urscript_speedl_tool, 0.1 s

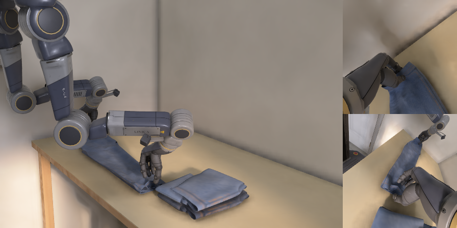R -58 487 1126, -4 100 6, -60 -7 79, 37, tips 15 21 124, 21 73 126, 4 73 125, -13 74 122, -28 75 109. L -354 488 1649, 0 100 -1, 61 -1 -79, 1, tips 16 -34 125, 22 -51 126, 5 -50 127, -13 -47 122, -27 -49 109. Base. Camera 533, 0 24 97, 100 -1 0

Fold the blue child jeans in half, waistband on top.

speedl(in_tool([0.000, 0.000, 0.000, 0.00, 0.00, 0.00]), a=5) # right
rq_move(157) # right
set_thumb([0.000, 0.000, 0.000]) # right
set_index([0.000, 0.000, 0.000]) # right
set_middle([0.000, 0.000, 0.000]) # right
set_ring([0.000, 0.000, 0.000]) # right
set_little([0.000, 0.000, 0.000]) # right
speedl(in_tool([0.000, 0.000, 0.000, 0.00, 0.00, 0.00]), a=5) # left
rq_move(255) # left
set_thumb([0.000, 0.000, 0.000]) # left
set_index([0.000, 0.000, 0.000]) # left
set_middle([0.000, 0.000, 0.000]) # left
set_ring([0.000, 0.000, 0.000]) # left
set_little([0.000, 0.000, 0.000]) # left
set_base([0.000, 0.000, 0.00])
